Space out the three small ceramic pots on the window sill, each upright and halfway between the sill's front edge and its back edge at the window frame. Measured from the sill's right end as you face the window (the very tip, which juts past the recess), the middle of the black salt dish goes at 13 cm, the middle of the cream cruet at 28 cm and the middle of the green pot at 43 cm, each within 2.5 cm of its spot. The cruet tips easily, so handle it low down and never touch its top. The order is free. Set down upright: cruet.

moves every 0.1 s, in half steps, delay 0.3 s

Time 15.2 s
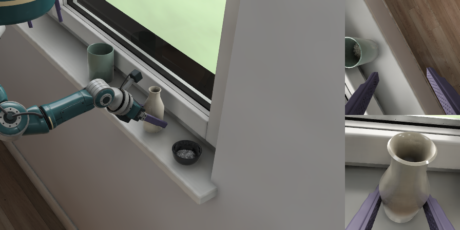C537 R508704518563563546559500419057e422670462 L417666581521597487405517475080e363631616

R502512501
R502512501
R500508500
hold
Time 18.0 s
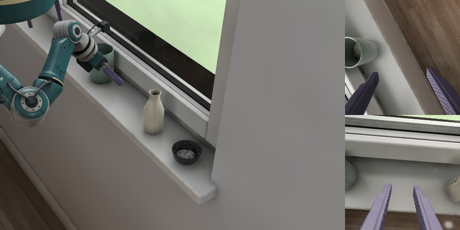C537 R474687543548580536560500420036e432667475 L417666581521597487405517475080e363631616

R468476567494498510500e516448569
R478482547496498507500e508460547
R489490526499498506500e503478525
R495496509501500503500e501492506
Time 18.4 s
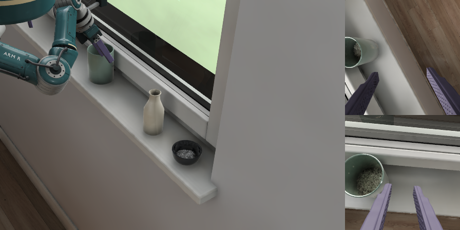C537 R465680563538587530561500421036e440657497 L417666581521597487405517475080e363631616

R499500502
hold
R502502501
R507516504
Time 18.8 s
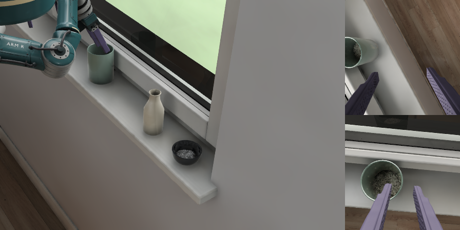C537 R462678569535589528561501421036e441651504 L417666581521597487405517475080e363631616

R511534509e501502491
R513546513e501504491
R517546515502498501500
R513540513
